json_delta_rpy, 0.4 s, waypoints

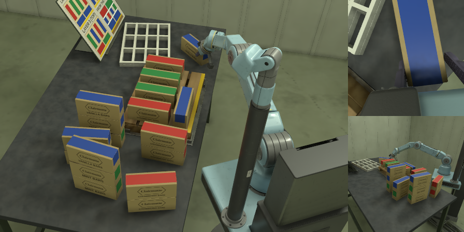R 861 -27 779, 58 18 -79, 30 -95 0, 72. Base. Camera -735 663 2072, 66 -24 -71, -31 -95 3

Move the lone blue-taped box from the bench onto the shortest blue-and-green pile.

{"arm": {"position": {"x": -0.1, "y": -0.5, "z": 0.3}, "grip": 0.44}, "base": {"forward": -0.4, "left": 0.1, "turn_left": 0.0}}
